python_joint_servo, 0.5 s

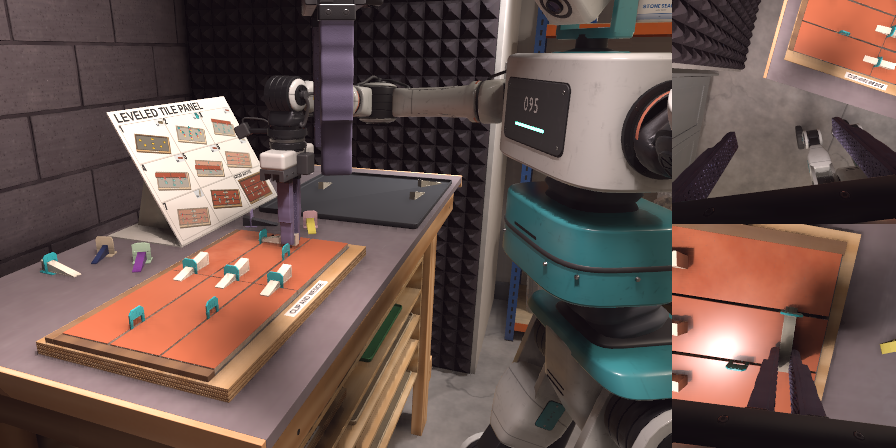R joints 86 36 -80 90 -94 97 79, 505 -183 949, 0 0 -100, -43 -90 0, 14. L joints 140 41 -116 82 125 -103 37, 458 268 1192, 0 0 -100, 0 -100 0, 128. Torso joints 362. Base. Camera 490 768 1277, -7 -95 -31, -100 8 -1
right.servo_j([1.495, 0.636, -1.398, 1.574, -1.632, 1.696, 1.372])
right.gripper.move(0.014)
left.servo_j([2.438, 0.707, -2.031, 1.434, 2.175, -1.806, 0.649])
left.gripper.move(0.128)
torso.move(0.362)
base.move(0.000, 0.000, 0.000)

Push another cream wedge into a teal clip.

right.servo_j([1.495, 0.626, -1.401, 1.525, -1.640, 1.691, 1.333])
right.gripper.move(0.000)
